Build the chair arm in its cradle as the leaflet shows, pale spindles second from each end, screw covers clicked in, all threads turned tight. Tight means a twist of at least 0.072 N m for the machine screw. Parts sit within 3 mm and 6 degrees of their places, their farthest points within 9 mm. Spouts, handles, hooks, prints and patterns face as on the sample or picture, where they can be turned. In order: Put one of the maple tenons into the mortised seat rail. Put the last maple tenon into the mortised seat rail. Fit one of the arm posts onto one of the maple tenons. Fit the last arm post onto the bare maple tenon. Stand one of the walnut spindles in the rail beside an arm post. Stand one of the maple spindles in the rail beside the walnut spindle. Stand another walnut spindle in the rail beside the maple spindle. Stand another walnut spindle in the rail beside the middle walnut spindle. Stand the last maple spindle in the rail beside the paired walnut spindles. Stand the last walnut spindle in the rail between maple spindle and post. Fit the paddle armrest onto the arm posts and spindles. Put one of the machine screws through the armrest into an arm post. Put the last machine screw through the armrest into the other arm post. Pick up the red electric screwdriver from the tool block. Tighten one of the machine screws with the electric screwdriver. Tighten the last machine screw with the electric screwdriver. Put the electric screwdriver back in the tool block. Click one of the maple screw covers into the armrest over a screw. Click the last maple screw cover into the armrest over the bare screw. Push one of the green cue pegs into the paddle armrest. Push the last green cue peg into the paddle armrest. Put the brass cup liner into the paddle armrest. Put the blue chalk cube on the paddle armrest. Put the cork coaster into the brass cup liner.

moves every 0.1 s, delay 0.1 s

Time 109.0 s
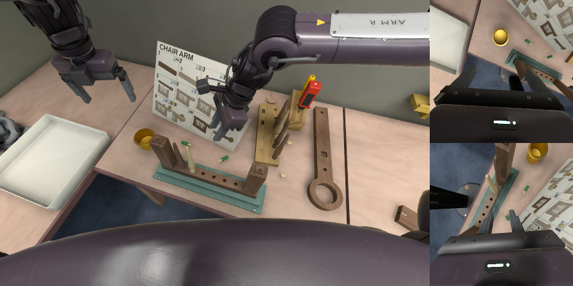C559 R503609327464593493478499598035e595529302 L430589338500600500600500505110e395507273

R544497527500516499500
R544498527500515499500
R544498527500515500500
R544497527501516500500
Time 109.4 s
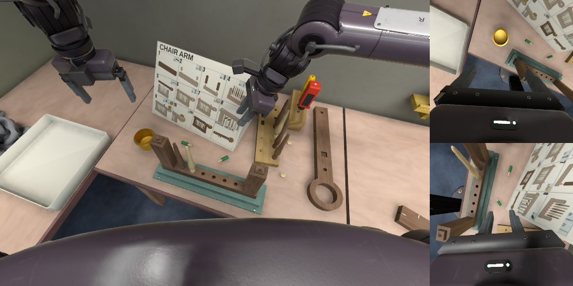C559 R522607339464593501502500600035e607530294 L430589338500600500600500505110e395507273

R544497527501516499500
R543498527501515499500e509500490
R543501527502515499500
R542506527501516499500
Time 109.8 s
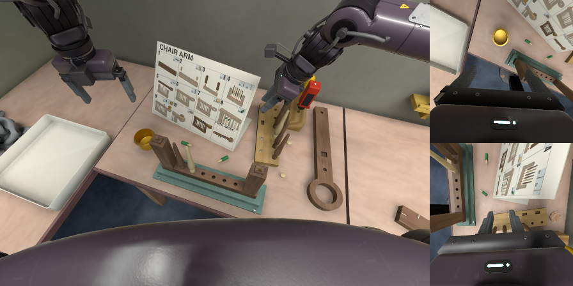C559 R541607352465593510526499597035e613532287 L430589338500600500600500505110e395507273

R541514525500515500500
R539521523500514500500
R536527521499513500500
R530527517499511500500
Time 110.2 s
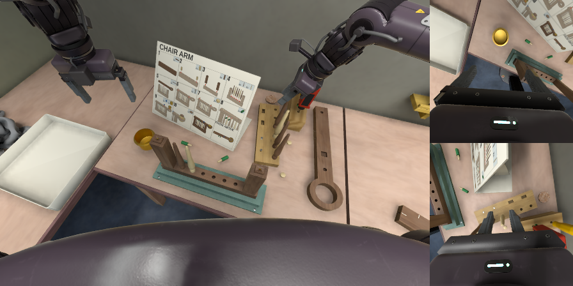C559 R560612364469593518547498588035e616535285 L430589338500600500600500505110e395507273

R521522512500508500500
R512513506500505500500e497504505
R504505501e497499504
hold
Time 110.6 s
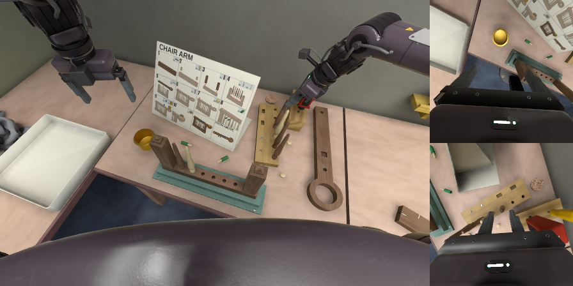C559 R570623370471593521558500581035e615539286 L430590338500600500600500505110e395507273

hold
hold
hold
hold
R498499499
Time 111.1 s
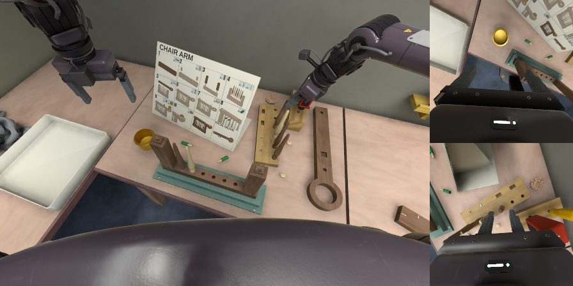C559 R570623370471593521558500581035e615539287 L430590338500600500600500505110e395507273

hold
hold
hold
R496509501
